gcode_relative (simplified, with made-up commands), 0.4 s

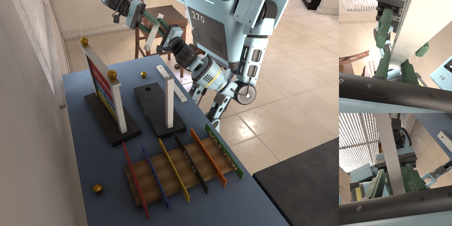R 400 -2 326, -42 82 -40, 26 -31 -91, 44. L 357 -26 323, 1 -95 32, -26 31 92, 24. Base. Camera 898 827 761, -41 -59 -70, -82 57 0

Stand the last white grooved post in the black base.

T1 G91 G1 X15.5 Y-30.6 Z14.6
T2 G91 G1 X0.0 Y0.0 Z0.0 A0.0 B0.0 C0.0 S0.3
